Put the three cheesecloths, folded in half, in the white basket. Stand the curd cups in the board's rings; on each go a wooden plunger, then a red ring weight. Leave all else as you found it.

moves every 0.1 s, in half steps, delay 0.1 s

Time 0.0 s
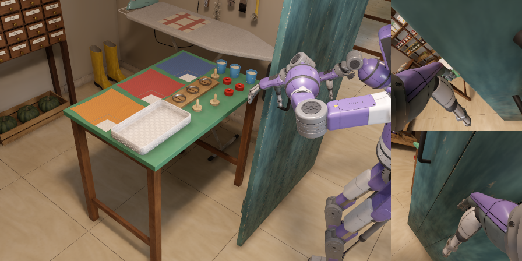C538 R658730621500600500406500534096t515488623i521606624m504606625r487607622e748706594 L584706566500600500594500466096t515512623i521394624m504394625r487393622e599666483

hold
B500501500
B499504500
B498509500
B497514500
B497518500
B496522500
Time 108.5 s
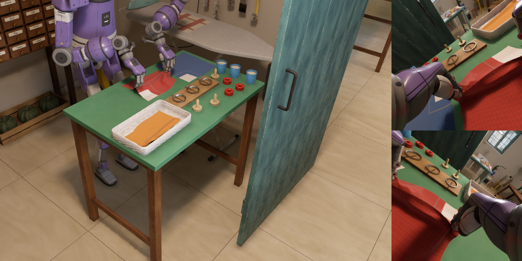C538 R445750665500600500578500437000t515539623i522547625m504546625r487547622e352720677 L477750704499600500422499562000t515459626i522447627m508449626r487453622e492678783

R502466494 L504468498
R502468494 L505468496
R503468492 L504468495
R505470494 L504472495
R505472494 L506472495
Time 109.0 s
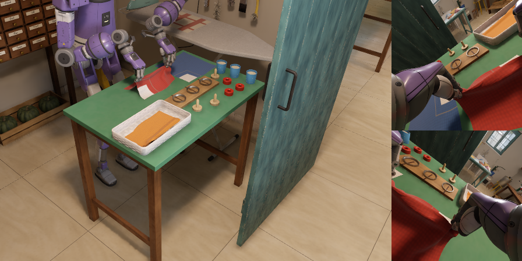C538 R445742664500600500578500437000t515539623i522547625m504546625r487547622e356721676 L478742703500600500422500562000t515459626i522447627m508449626r487453622e494675784

R504474491 L506474495
R504474488e517500477 L508476493
R506476485e517498470 L508478489
R509478481e518498471 L509478484498500499500
R510478480e518496469 L510478480
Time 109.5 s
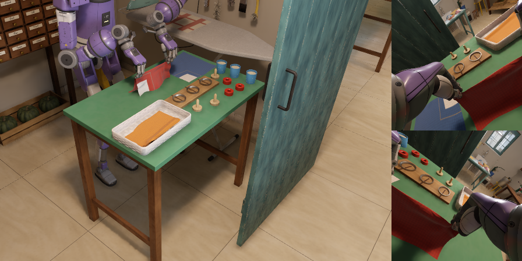C538 R447734660500600500578500437000t515539623i522547625m504546625r487547622e360721672 L480734701500600500422500562000t515459626i522447627m508449626r487453622e495673783

R509480477e518496469 L511480478
R511480475 L512480474
R511482471 L513482472e512490474
R512482469 L513482472
R511486471 L511484471
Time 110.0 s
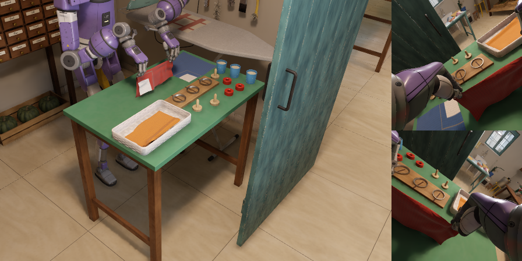C538 R449729655500600500578500437000t515539623i522547625m504546625r487547622e366719665 L483729695500600500422500562000t515459626i522447627m508449626r487453622e498671778

R509490474 L512488474
R508492479 L508492479
R506494485498500499500 L506494485
R504496491
L501498498
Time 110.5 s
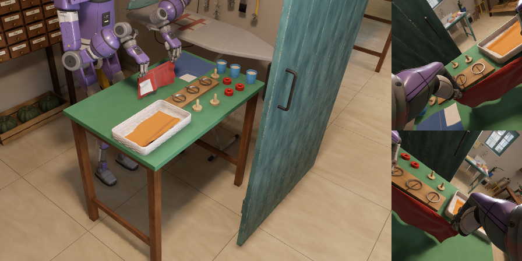C538 R452726648500600500578500437000t515539623i522547625m504546625r487547622e369718662 L485726688500600500422500562000t515459626i522447627m508449626r487453622e499670772

R500500500
hold
hold
hold
hold
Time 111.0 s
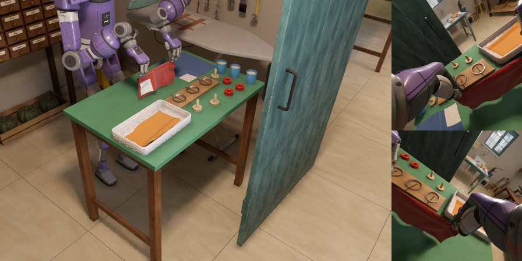C538 R452726648500600500578500437000t515539623i522547625m504546625r487547622e369718661 L485726688500600500422500562000t515459626i522447627m508449626r487453622e499670772

hold
hold
hold
hold
hold
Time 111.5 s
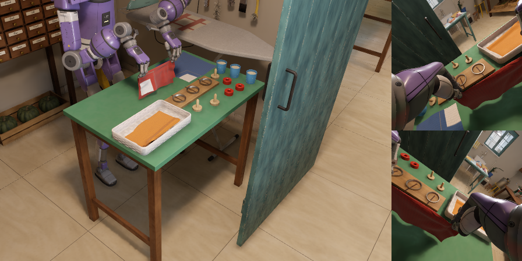C538 R452726648500600500578500437000t515539623i522547625m504546625r487547622e369718661 L485726688500600500422500562000t515459626i522447627m508449626r487453622e499670772

hold
hold
R494496488 L494496488
R487490478 L488492476
R480486463 L480486463
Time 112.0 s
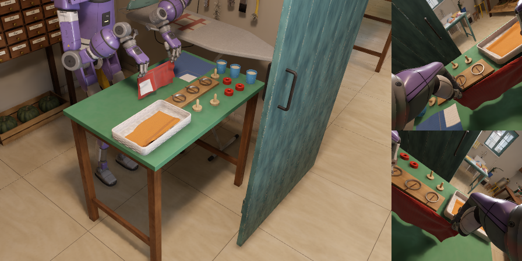C538 R451726646500600499578500437000t515539623i522547625m504546625r487547622e369718661 L484726687500600500422500562000t515459626i522447627m508449626r487453622e499671771

R477484456 L477484456
R478484452 L477484453
R479484450 L478484452e502500437
R481484451 L481484451
R483484453 L481486451
